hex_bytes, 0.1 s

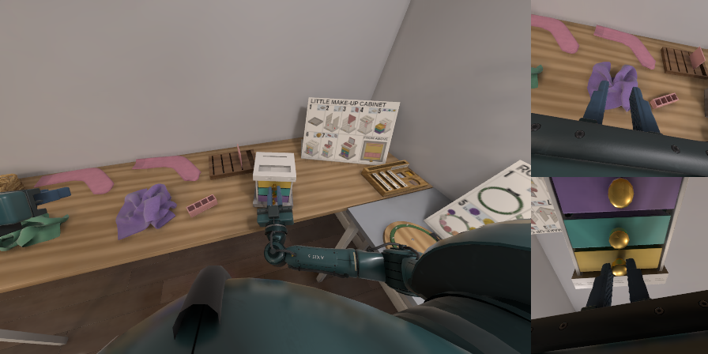R 32 466 414, 0 -20 98, -98 20 4, 19. L -455 288 247, -13 56 82, 99 -1 16, 30. Base. Head -15 44. Camera 587, 0 69 72, 100 0 0

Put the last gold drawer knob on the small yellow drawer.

7FF8027F385280C981FFB800800800800800800BAD800800800800800
